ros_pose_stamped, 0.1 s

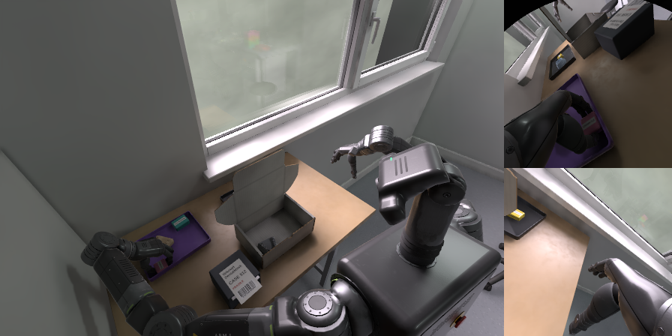R 470 -266 132, 0 0 -100, 100 0 0, 96, tips 15 -12 123, 21 106 124, 4 106 125, -13 107 122, -28 104 102. L 490 520 22, 0 0 -100, -16 99 0, 35, tips 15 -22 124, 23 -72 125, 6 -72 125, -10 -42 57, -22 -41 51. Base. Camera -28 399 774, 69 -33 -64, -47 -88 -5
right_pose: {position: {x: 0.4702, y: -0.2662, z: 0.1316}, orientation: {x: -0.707, y: -0.707, z: 0.001, w: 0.001}}
right_gripper: {position: 0.0960}
right_thumb: {thumb_x: 0.0149, thumb_y: -0.0120, thumb_z: 0.1231}
right_index: {index_x: 0.0211, index_y: 0.1056, index_z: 0.1242}
right_middle: {middle_x: 0.0039, middle_y: 0.1063, middle_z: 0.1253}
right_ring: {ring_x: -0.0126, ring_y: 0.1067, ring_z: 0.1216}
right_little: {little_x: -0.0282, little_y: 0.1043, little_z: 0.1022}
left_pose: {position: {x: 0.4901, y: 0.5202, z: 0.0217}, orientation: {x: -0.079, y: 0.997, z: -0.002, w: 0.001}}
left_gripper: {position: 0.0349}
left_thumb: {thumb_x: 0.0152, thumb_y: -0.0218, thumb_z: 0.1241}
left_index: {index_x: 0.0232, index_y: -0.0717, index_z: 0.1251}
left_middle: {middle_x: 0.0061, middle_y: -0.0717, middle_z: 0.1253}
left_ring: {ring_x: -0.0098, ring_y: -0.0419, ring_z: 0.0565}
left_little: {little_x: -0.0218, little_y: -0.0414, little_z: 0.0514}
base: {forward: 0.0000, left: 0.0000, turn_left: 0.000}

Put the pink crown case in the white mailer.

left_pose: {position: {x: 0.4883, y: 0.5164, z: 0.0371}, orientation: {x: -0.079, y: 0.997, z: -0.002, w: 0.001}}
left_gripper: {position: 0.0202}
left_thumb: {thumb_x: 0.0161, thumb_y: -0.0379, thumb_z: 0.1205}
left_index: {index_x: 0.0224, index_y: -0.0626, index_z: 0.1232}
left_middle: {middle_x: 0.0055, middle_y: -0.0627, middle_z: 0.1221}
left_ring: {ring_x: -0.0099, ring_y: -0.0414, ring_z: 0.0566}
left_little: {little_x: -0.0212, little_y: -0.0406, little_z: 0.0520}
base: {forward: 0.0001, left: 0.0000, turn_left: 0.000}
